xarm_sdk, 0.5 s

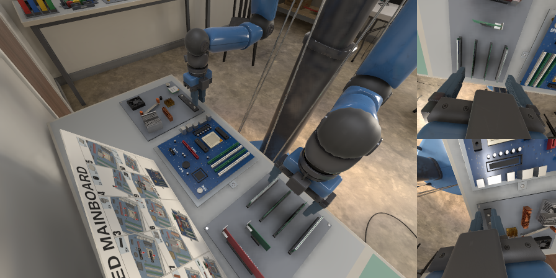R 336 -200 69, 0 1 -100, 100 0 0, 22. L 399 262 126, 0 0 -100, 0 -100 0, 94. Base. Camera 675 271 556, -40 -47 -78, -78 62 3
right.set_servo_cartesian([335.5, -199.8, 69.2, 180.0, -0.5, 89.9])
right.set_gripper_position(197)
left.set_servo_cartesian([398.9, 261.8, 126.2, 180.0, 0.0, 0.0])
left.set_gripper_position(850)
base.move(0.0, 0.0, 0.0)

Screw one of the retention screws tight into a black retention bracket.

right.set_servo_cartesian([334.9, -228.5, 46.1, 179.9, 0.1, 90.0])
left.set_servo_cartesian([399.1, 261.7, 126.1, 180.0, 0.0, 0.0])
base.move(-0.1, 0.0, 0.0)
